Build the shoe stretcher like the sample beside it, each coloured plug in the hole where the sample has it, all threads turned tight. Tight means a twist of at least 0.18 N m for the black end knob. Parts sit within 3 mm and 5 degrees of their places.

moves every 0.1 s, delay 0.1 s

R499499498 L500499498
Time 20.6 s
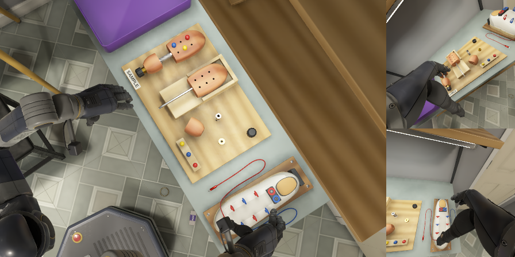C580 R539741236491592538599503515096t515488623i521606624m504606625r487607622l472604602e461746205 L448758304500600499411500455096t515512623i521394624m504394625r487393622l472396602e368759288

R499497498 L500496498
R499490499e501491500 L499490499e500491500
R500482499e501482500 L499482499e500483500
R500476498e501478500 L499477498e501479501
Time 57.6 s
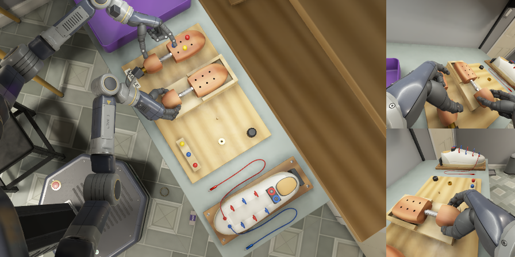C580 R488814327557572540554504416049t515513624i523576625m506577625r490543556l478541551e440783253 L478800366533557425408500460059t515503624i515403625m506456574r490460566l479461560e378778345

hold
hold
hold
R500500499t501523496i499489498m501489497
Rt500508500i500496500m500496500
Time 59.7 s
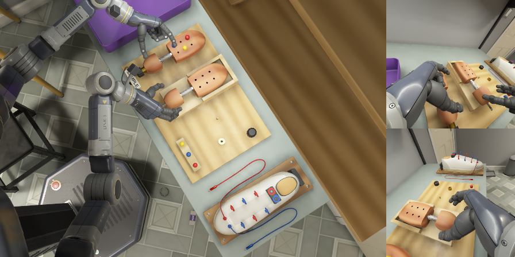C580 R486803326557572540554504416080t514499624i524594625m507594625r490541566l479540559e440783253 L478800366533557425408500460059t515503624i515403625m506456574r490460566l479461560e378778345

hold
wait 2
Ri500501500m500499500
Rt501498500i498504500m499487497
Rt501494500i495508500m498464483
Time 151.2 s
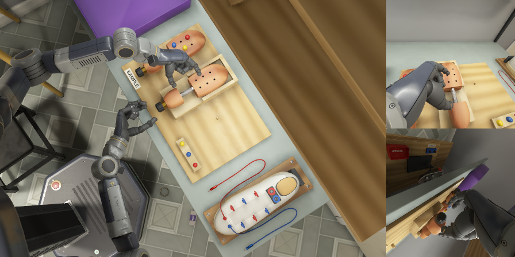C580 R468815316585516550448537577054t514512624i524581625m506582625r490540566l479539559e460800198 L498799341535573441419492442045t496489623i515403625m506456574r490460566l479461560e384780343

L480492524496506495500t516512501
L477497528495506495500
L476500529495506494500t504503500
L476504529495506494500
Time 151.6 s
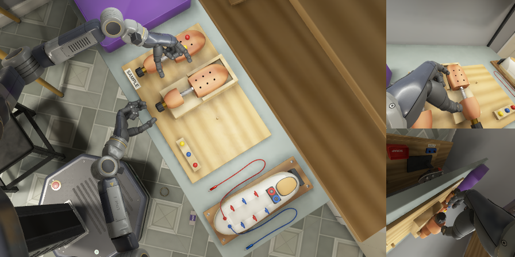C580 R468815316585516550448537577054t514512624i524581625m506582625r490540566l479539559e460800198 L489796352535566434414495449058t514503624i515403625m506456574r490460566l479461560e378780344

L477505528496506495500
L481505524497506496500
L485505519497505496500
L490504512498503497500
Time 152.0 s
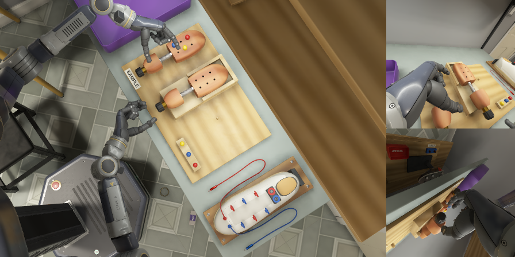C580 R468815316585516550448537577054t514512624i524581625m506582625r490540566l479539559e460800198 L480798363534559427410499457059t515504625i515403625m506456574r490460566l479461560e377780344

L494502506
L497501502500501500500
hold
hold
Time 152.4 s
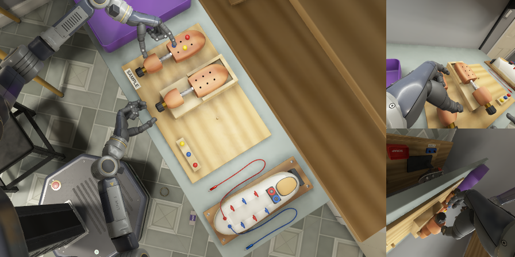C580 R468815316585516550448537577054t514512624i524581625m506582625r490540566l479539559e460800198 L477799366533557425408500460059t515504625i515403625m506456574r490460566l479461560e378779345

hold
hold
R499499498
R498499497
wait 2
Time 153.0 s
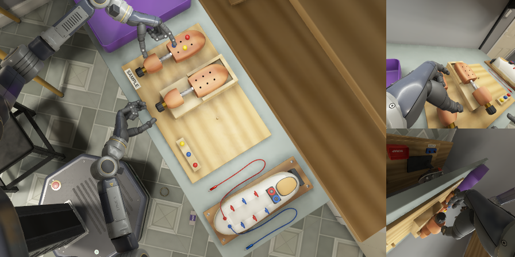C580 R467815316585516550448537577054t514512624i524581625m506582625r490540566l479539559e460800197 L477799366533557425408500460059t515504625i515403625m506456574r490460566l479461560e378779345

hold
Rt500498500i499503500m500498500
Rt500492501i497509501m499485493
Rt500484501i494517501m499470477
Rt501480499i494520498m500466462
Rt501484498i494514497m501478462
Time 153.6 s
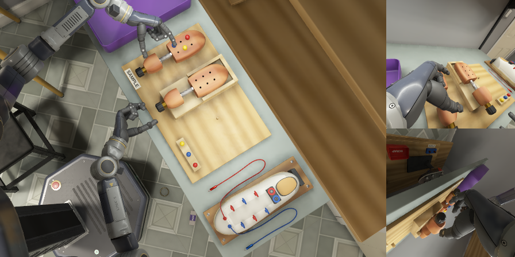C580 R467815316585516550448537577062t514500625i520596627m505558610r490540566l479539559e460800197 L477799366533557425409500460059t515504625i515403625m506456574r490460566l479461560e378779345

hold
Rt500496499m501497490
Rm500499494
Rt500501500i500498500m500500495
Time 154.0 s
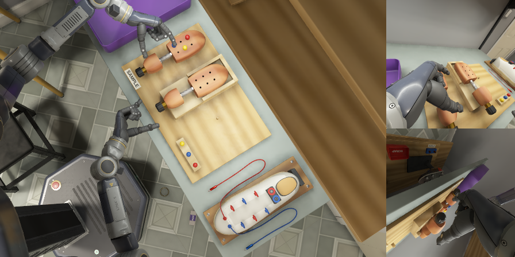C580 R467815316585516550448537577071t515488623i515605624m506543578r490540566l479539559e460800197 L477799366533557425409500460059t515504625i515403625m506456574r490460566l479461560e378779345

R501496497501501503500t500509501i500490501m500501497
R501492496502504507500t500512501i500488501
R504487493505508514500t500515501i500485501
R508482488508513521500t500513500i500486500
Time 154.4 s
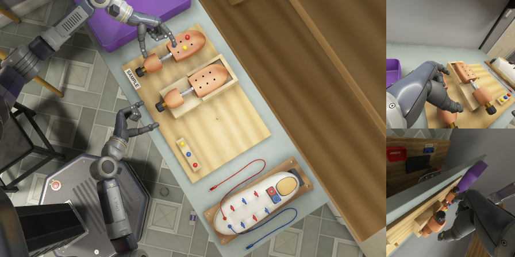C580 R468813315585521547448531580056t515498624i515594625m506543574r490540566l479539559e459800197 L477799366533557425409500460059t515504625i515403625m506456574r490460566l479461560e378779345

R514480483509516527500t500512500i500487500
R517482479510517530500t500505500i500496500
R521486477510518531500i500499500
R523489477510519531500t500502500i500497500
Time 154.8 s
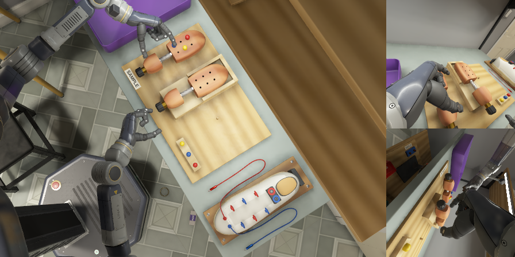C580 R474806307580551532463499593038t515510624i515582625m506544574r490540566l479539559e452802194 L477799366533557425408500460059t515504625i515403625m506456574r490460566l479461560e378779345

R524491476511519531500t500513499i501486499m500500498r500500498l500500499
R525494475511518531500t499500500i500499500m500500499r500500499l500499500
R526496475510518531500t500501500i500502500m500500501r500500501
R525497475510518531500m500500501l500500501
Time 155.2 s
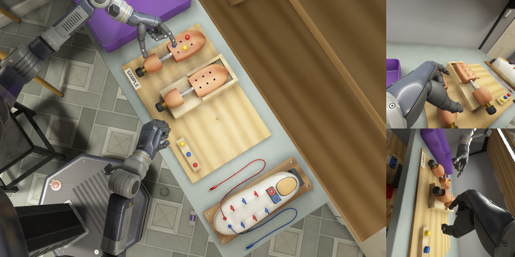C580 R484804296555580523498474596030t515515624i516575625m506544573r490540565l479539559e444803192 L477799366533557425408500460059t515504625i515403625m506456574r490460566l479461560e378779345

R525499474510518531500r500500501
R526501474511518531500
R526503474511518531500
R526505474510518531500
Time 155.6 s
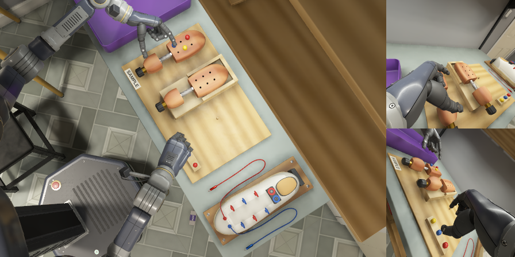C580 R495805286518594527539468586032t515514624i515579625m506544574r490540566l479539560e441804192 L477799366533557425409500460059t515504625i515403625m506456574r490460566l479461560e378779345

R526508475510518531500
R525511476510518531500
R521514478509517529500
R517516482509515526500
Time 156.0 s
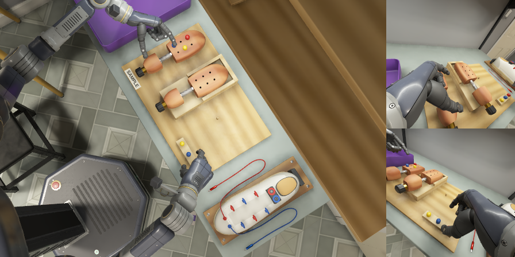C580 R505809276483589542573483566032t515514624i515579625m506544574r490540566l479539560e443803190 L477799366533557425409500460059t515504625i515403625m506456574r490460566l479461560e378779345

R511514487507512520500
R506510493504507513500 L499499499
R502505496502504506500
R500502498
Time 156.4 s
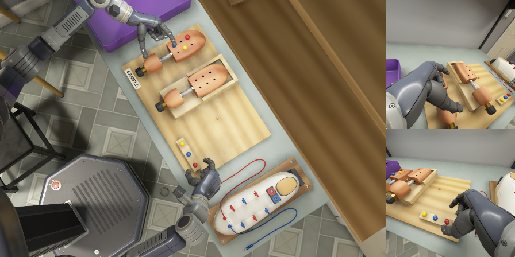C580 R509814272467578553585499553032t515514624i515579625m506544574r490540566l479539560e443803190 L477799366533557425409500460059t515504625i515403625m506456574r490460566l479461560e378779345

hold
hold
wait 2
R499499500
hold
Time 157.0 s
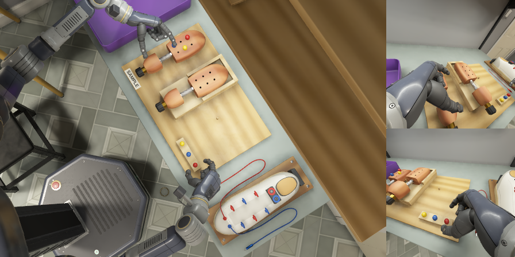C580 R509814272467578554585499553032t515514624i515579625m506544574r490540566l479539560e442803191 L477799366533557425408500460059t515504625i515403625m506456574r490460566l479461560e378779345

hold
R499501499t500502500i500499500
R499504499t500505500i500495500
R498508500t500505500
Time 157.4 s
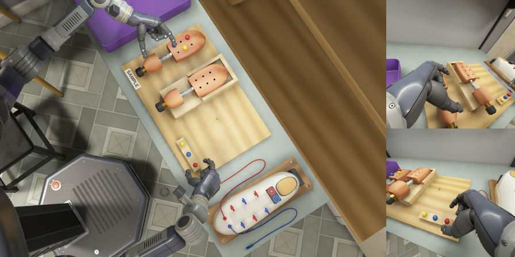C580 R509814272467578554585499553031t515515624i515578625m506544574r490540566l479539560e442803191 L477799366533557425409500460059t515504625i515403625m506456574r490460566l479461560e378779345

R498511500499500501500t500505500i500496500
R498512501t500504500i500496500
R498512501500500500500t500504500i500496500
R498512501t500504500i500496500
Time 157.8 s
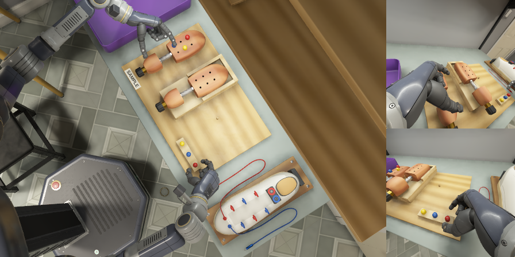C580 R508819273467578553585500553022t515521624i515573625m506544574r490540566l479539560e440804192 L477799366533557425409500460059t515504625i515403625m506456574r490460566l479461560e378779345

R498511500t500504500i500496500
R499507500t499504500i499496500
R499504500t499504500i499496500
R499502500t500504500i500496500
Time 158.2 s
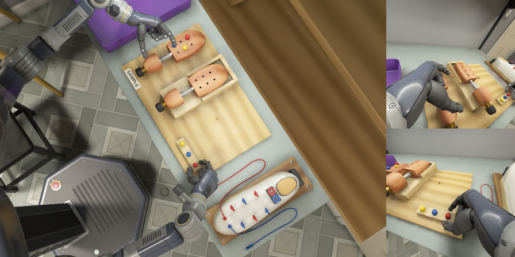C580 R507823273467578553585500553015t515526624i515568625m506543574r490540566l479539560e438804193 L477799366533557425409500460059t515504625i515403625m506456574r490460566l479461560e378779345

Rt500505500i500495500
Rt500505500i500495500
Rt500504500i500495500
Rt500505500i501495500
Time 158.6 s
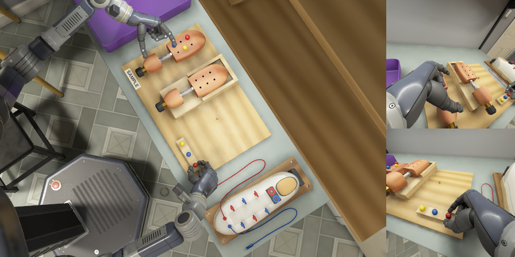C580 R507824273467578553585500553007t515531625i515563625m506543574r490540566l479539560e437804193 L477799366533557425409500460059t515504625i515403625m506456574r490460566l479461560e378779345

Rt500505500i501495500
Rt500504499i500496499
Rt501512495i502487495m500500498r500500498l500500498
R500498499t502521492i504479491m500500497r500500497l501500497
